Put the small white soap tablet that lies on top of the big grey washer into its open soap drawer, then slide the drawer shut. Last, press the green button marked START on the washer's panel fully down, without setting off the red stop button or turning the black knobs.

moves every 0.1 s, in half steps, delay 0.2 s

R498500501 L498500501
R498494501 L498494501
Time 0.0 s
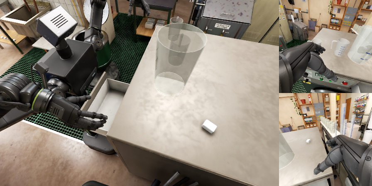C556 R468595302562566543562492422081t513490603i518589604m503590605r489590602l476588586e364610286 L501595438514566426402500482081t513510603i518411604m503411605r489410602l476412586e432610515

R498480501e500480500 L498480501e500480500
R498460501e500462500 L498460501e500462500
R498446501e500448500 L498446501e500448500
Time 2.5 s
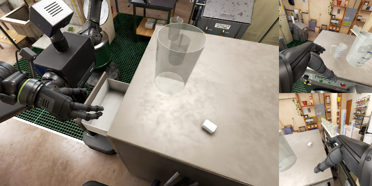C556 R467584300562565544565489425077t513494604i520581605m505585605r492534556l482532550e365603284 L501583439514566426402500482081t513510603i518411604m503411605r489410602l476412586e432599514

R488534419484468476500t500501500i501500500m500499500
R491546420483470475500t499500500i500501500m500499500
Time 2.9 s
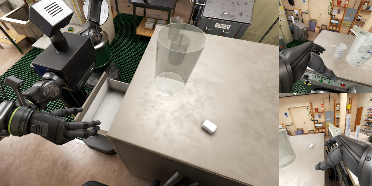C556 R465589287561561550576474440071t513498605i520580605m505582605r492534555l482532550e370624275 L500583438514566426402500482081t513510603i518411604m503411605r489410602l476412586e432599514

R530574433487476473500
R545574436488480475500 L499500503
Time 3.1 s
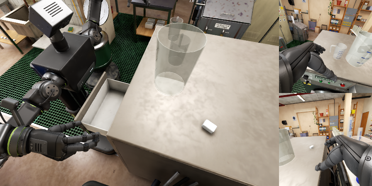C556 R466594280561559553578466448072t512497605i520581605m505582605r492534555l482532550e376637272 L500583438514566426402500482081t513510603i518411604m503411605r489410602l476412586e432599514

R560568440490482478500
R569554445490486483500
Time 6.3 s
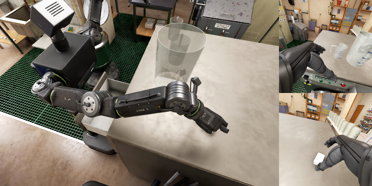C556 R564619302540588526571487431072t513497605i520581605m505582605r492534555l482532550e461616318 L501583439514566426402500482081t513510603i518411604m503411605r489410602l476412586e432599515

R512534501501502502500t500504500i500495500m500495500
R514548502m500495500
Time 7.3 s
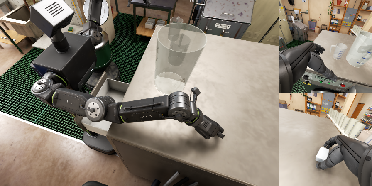C556 R567633301540588525571488430057t513503605i520573605m505573605r492534555l482533550e462623316 L501583438514566426402500482081t513510603i518411604m503411605r489410602l476412586e432599515

Rt499500500i500503500m500503501r500500501
Rm500502500
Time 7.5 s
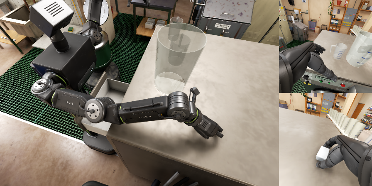C556 R567633302540588526571488431053t514506605i520572605m505571605r492534555l482533550e462624316 L500583439514566426402500482081t513510603i518411604m503411605r489410602l476412586e432599515

Rt498498499
Rt499503500i500495500m500495500
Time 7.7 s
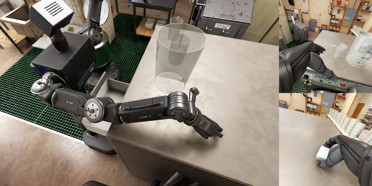C556 R567633302540588526571488431054t514506605i520573605m505573605r492534556l482533550e462624316 L500583439514566426402500482081t513510603i518411604m503411605r489410602l476412586e432599515

Rt499504500i500495500m500495500
Rt499506500i500495500m500495500
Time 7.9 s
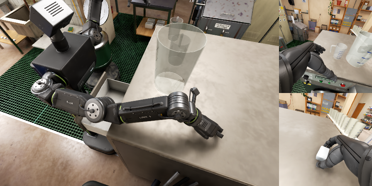C556 R567633302540588526571488431055t514505604i520573605m505572605r492534556l482533550e462624316 L501583438514566426402500482081t513510603i518411604m503411605r489410602l476412586e432599514

Ri500495500m500495500
Ri500495500m500495500
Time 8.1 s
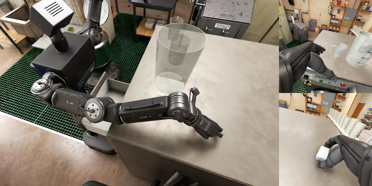C556 R567633302540588526571488431049t514507605i520569605m505569605r492534556l482533550e462624316 L501583439514566426402500482081t513510603i518411604m503411605r489410602l476412586e432599514

Rt498505500i500495500m500495500
Rt498501500i500495500m500495500
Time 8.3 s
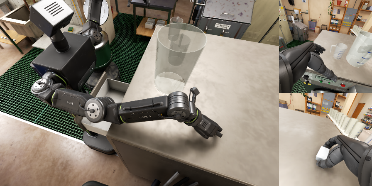C556 R567633302540588526571488431044t514509604i520566605m505566605r492534556l482533550e462624316 L501583439514566426402500482081t513510603i518411604m503411605r489410602l476412586e432599514

Rt498505500i500498500m500498500r500500499
Rt499513498i500495499m500496498r500500498l500500498
Rt500522496i499492498m500492497r500500497
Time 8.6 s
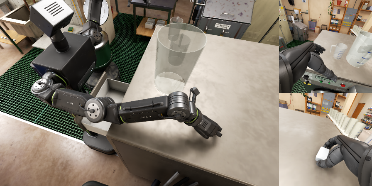C556 R567633302540588526571488431042t514509605i520564606m505563605r492534555l482533550e462624316 L501583439514566426402500482081t513510603i518411604m503411605r489410602l476412586e432599514

R490492498502496499500t500523496i499491498m500491497
R480472496502488499500t500523496i499489498m500489497r500500498l501500498
R466452499503480496500t500519497i499490498m500490498r500500498e481490460
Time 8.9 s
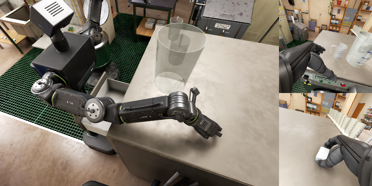C556 R567633302540588526571488431040t514511604i520564605m505564605r492534553l482533548e462624316 L501583439514566426402500482081t513510603i518411604m503411605r489410602l476412586e432599515

R452436501503472496500t500516498i499492499m499492498r500500498l501500498e473490453
R438436505503468496500t501517498i499491499r500500498l500500498
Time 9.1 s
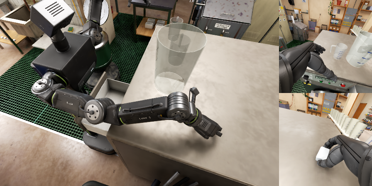C556 R565630302539588529575489434040t514511604i520564605m506563605r492534552l482533547e461624313 L501583439514566426402500482081t513510603i518411604m503411605r489410602l476412586e432599515

R431438509504466494500t501520497m499491498r500500498
R426448513504466494500t501522496i499489498m500490497r500500498l500500498
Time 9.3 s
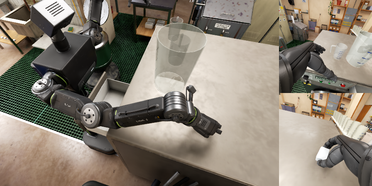C556 R561624302537587532580488441041t514511604i520564605m505563605r492534551l482533546e458623308 L501583438514566426402500482081t513510603i518411604m503411605r489410602l476412586e432599515

R424458517501466493500t501523496m500489497r500500498e454514436
R419470521502468495500r500501498l500501498e445508431
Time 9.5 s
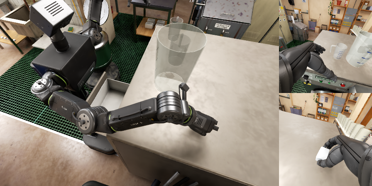C556 R555620303536586536585487449040t514511605i520564605m505563605r492534550l482533545e455625303 L500583439514566426402500482081t513510603i518411604m503411605r489410602l476412586e432599515

R416480525502468495500e438504430
R415488530503470496500e433500434
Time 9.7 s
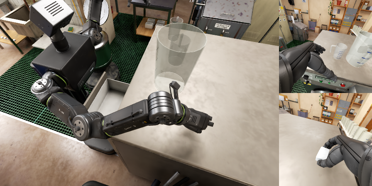C556 R549617305534585539589485457040t514511605i519563605m505563605r492534549l482534544e451626297 L501583438514566426402500482081t513510603i518411604m503411605r489410602l476412586e432599515

R414492533501472497500e434494441
R412498533502474499500r500501499l500501499e432494446
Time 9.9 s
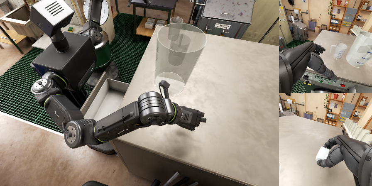C556 R542616308532585542592483464040t514511605i519563605m505563605r492534548l482534543e445626291 L501583438514566426402500482081t513510603i518411604m503411605r489410602l476412586e432599515

R409500537500474500500e435502453
R406504540501474502500e441510460
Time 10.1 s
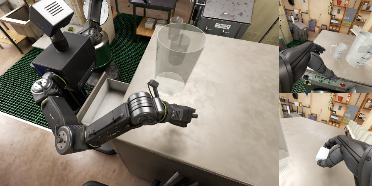C556 R535615310530585544594482471040t514511605i519563605m505563605r492535548l482535543e439626286 L501583438514566426402500482081t513510603i518411604m503411605r489410602l476412586e432599515

R403504542501474502500e440508462
R395508546499472503500e434502463
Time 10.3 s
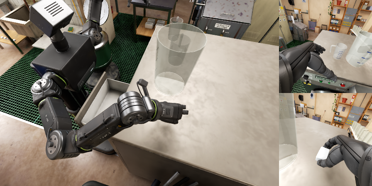C556 R527616314527585546596482478040t514511605i519563605m505563605r492535547l482535542e434626283 L501583438514566426402500482081t513510603i518411604m503411605r489410602l476412586e432599515

R388512549499472503500e430502465
R382516554497472504500e429508467
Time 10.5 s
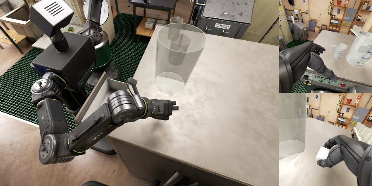C556 R519616318523585548597482485040t514511605i519563605m505563605r492535547l482535542e428627279 L501583438514566426402500482081t513510603i518411604m503411605r489410602l476412586e432599515

R376518557497470504500e432510473
R376522557497470504500
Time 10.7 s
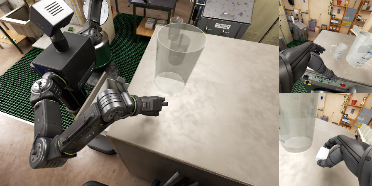C556 R510618322519585548598483493040t514511605i519563605m505563605r492535547l482535542e422627276 L501583438514566426402500482081t513510603i518411604m503411605r489410602l476412586e432599515

R380524555498472505500
R388526554498474505500
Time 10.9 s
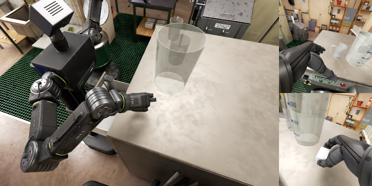C556 R499620327515586549599483501040t514511605i519563605m505563605r492535547l482535542e415629274 L501583438514566426402500482081t513510603i518411604m503411605r489410602l476412586e432599515

R397528549498476505500
R407532547500476504500t502523495r499501500
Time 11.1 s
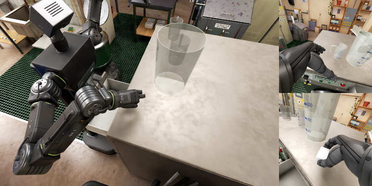C556 R489622331510587549598484508040t514511605i519563605m505563605r492535547l482535542e410630272 L501583438514566426402500482081t513510603i518411604m503411605r489410602l476412586e432599514

R416536542500478504500
R423542539500478504500
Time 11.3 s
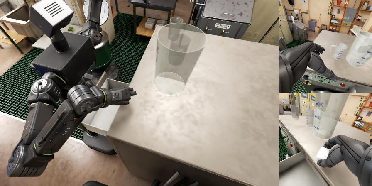C556 R481625335506587549598485514040t514511605i519563605m505563605r492535547l482535542e405631271 L501583438514566426402500482081t513510603i518411604m503411605r489410602l476412586e432599514

R429548536498480505500
R437556535498480505500
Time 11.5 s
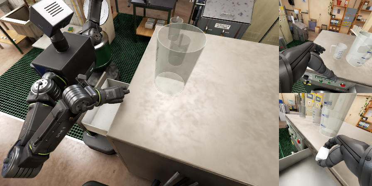C556 R475628339502587549597486520040t514511605i519564605m505563605r491536547l482535542e401632271 L501583438514566426402500482081t513510603i518411604m503411605r489410602l476412586e432599514

R447562532498480505500
R456570528498480505500
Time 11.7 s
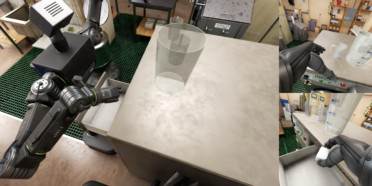C556 R469633341498588548596487526040t514511604i519564605m505563605r491536547l482535542e397633270 L501583438514566426402500482081t513510603i518411604m503411605r489410602l476412586e432599514

R467576523498482505500
R476580518498484505500
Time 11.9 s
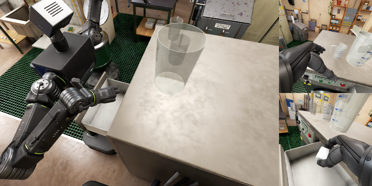C556 R465638344495588548594489531040t514511604i519564605m505563605r491536547l482535542e395634270 L501583438514566426402500482081t513510603i518411604m503411605r489410602l476412586e432599514

R485582514500486504500
R492582511500486504500
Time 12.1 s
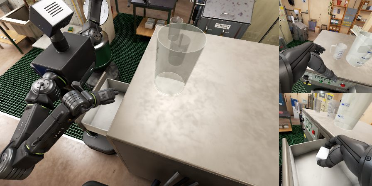C556 R463645346491588547593491536040t514511604i519564605m505563605r491536547l482535542e393636270 L501583438514566426402500482081t513510603i518411604m503411605r489410602l476412586e432599514

R497582508500486504500
R503582507499488503500
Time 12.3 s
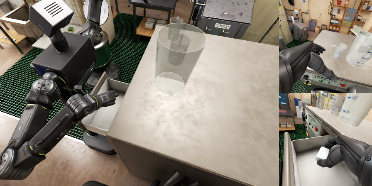C556 R462652347488588546591492540040t514511604i519564605m505563605r491536547l482535542e391638270 L501583438514566426402500482081t513510603i518411604m503411605r489410602l476412586e432599514

R507582505499490503500
R509578505498492501500
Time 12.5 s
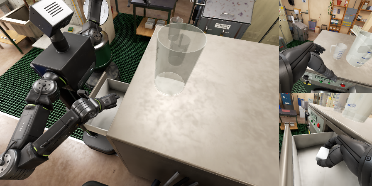C556 R462660347485588546590493543040t514511604i519564605m505563605r491536547l482535542e392640270 L501583438514566426402500482081t513510603i518411604m503411605r489410602l476412586e432599514

R510572502498492501500
R509562500
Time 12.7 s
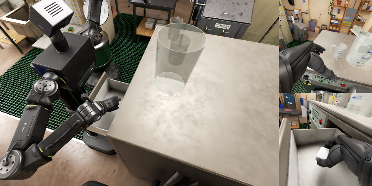C556 R463666348483588545589493546040t514511604i519564605m505563605r491536547l482535542e393642271 L501583438514566426402500482081t513510603i518411604m503411605r489410602l476412586e432599514

R509554500497496499500
R507544501497496499500
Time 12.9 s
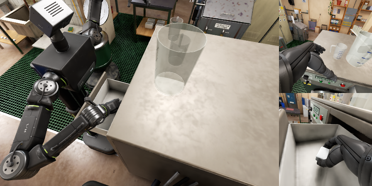C556 R464672348482588545588494548040t514511604i519564605m505563605r491536547l482535542e394644271 L501583438514566426402500482081t513510603i518411604m503411605r489410602l476412586e432599514

R505534502
R503524501500498500500t500516498i500492499m500493499
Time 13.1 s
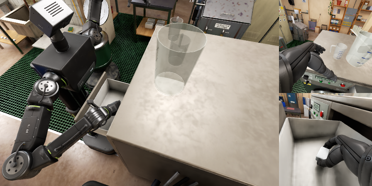C556 R465676348482588544587494549040t514511604i519564605m505563605r491536547l482535542e395646271 L501583438514566426402500482081t513510603i518411604m503411605r489410602l476412586e432599514

hold
hold
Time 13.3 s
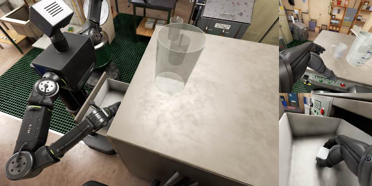C556 R466679348481588544587494550040t514511605i520564605m505563605r491536547l482535542e395647271 L501583438514566426402500482081t513510603i518411604m503411605r489410602l476412586e432599514

Rm500492498
hold
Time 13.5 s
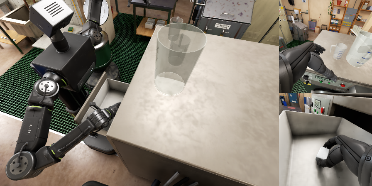C556 R466680348481588544587494550041t514511605i520564606m505564606r491536547l482535542e395647271 L501583438514566426402500482081t513510603i518411604m503411605r489410602l476412586e432599514

hold
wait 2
R496498500
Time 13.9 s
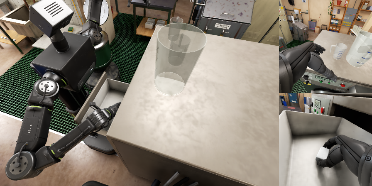C556 R466680348481588544587494550041t514511605i520564606m505563605r491536547l482535542e395647271 L501583438514566426402500482081t513510603i518411604m503411605r489410602l476412586e432599514

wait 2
Rt502517497
hold
